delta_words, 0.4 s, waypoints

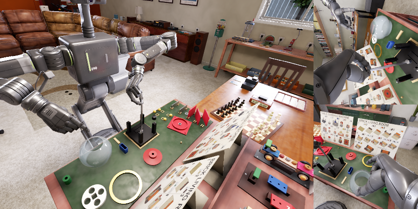R -285 436 434, 34 84 42, 77 0 -64, 63, tips 15 -7 124, 15 99 125, 7 44 75, -10 40 66, -22 39 60. L -54 438 603, 53 71 -47, 67 -1 74, 0, tips 17 -40 123, 24 -50 124, 5 -55 125, -10 -43 56, -22 -42 51. Base. Camera 680, 4 59 80, 100 -7 0

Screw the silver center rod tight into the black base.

R right 20 down 19 away 7 tipaway 1 cw 11 tipleft 3 close 27t500519500i500479500m500500500r500500500l500500500 L right 1 near 1 tipaway 0 open 6t499503500i500496500m500497500r500500500l500500500 B500500500
